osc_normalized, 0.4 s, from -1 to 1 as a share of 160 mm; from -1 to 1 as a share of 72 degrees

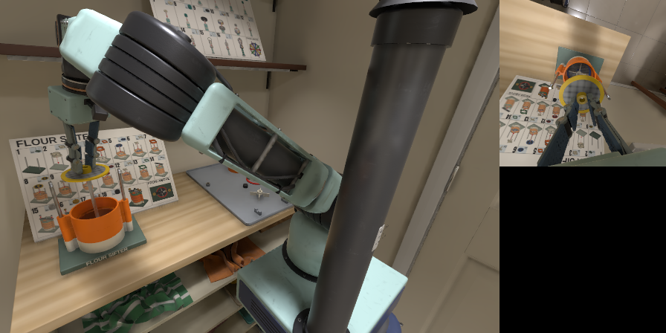R 492 350 256, 23 14 -96, -49 87 1, 21. Base. Camera -167 374 499, 70 -59 -40, -63 -78 6

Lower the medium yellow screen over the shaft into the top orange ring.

[0.000, 0.000, -0.047, 0.001, -0.005, 0.000, 1.00, 0.000, 0.000, 0.000]
